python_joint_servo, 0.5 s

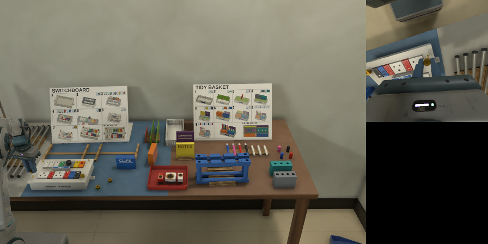R joints -78 15 29 108 -9 60 -150, -38 433 99, 1 0 -100, -99 15 -1, 18. Torso joints 320. Base. Camera 727 -670 1064, -6 84 -54, 100 6 -2
arm.servo_j([-1.366, 0.262, 0.507, 1.880, -0.161, 1.039, -2.618])
arm.gripper.move(0.018)
torso.move(0.320)
base.move(0.000, 0.000, 0.000)

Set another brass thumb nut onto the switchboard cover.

arm.servo_j([-1.362, 0.274, 0.519, 1.895, -0.168, 1.008, -2.665])
arm.gripper.move(0.000)
